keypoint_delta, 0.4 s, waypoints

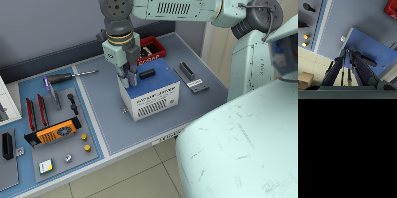R -83 479 474, 0 100 0, 63 0 78, 8. Camera 611, -3 77 64, 100 4 0

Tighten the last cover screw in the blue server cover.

R494500497498500524503500476
